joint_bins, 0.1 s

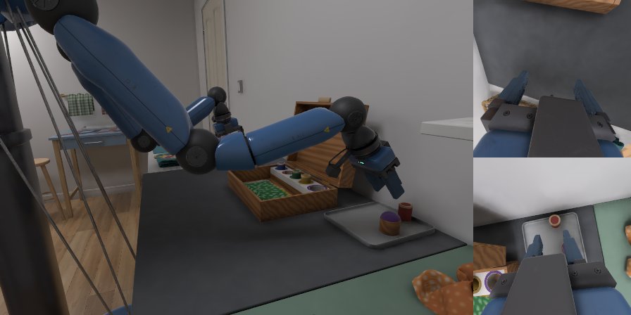R joints 25 32 76 9 -74 -15, 695 -467 96, 57 -10 -82, -17 -99 0, 43. L joints -10 22 102 0 -109 -91, 581 130 105, 24 -5 -97, -95 17 -25, 94. Torso joints 658. Base. Camera 107 -834 332, 44 87 -24, 89 -46 -4

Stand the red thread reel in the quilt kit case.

128 132 117 128 134 127 117 128 128 128 128 128 128 255 128 128 128 128
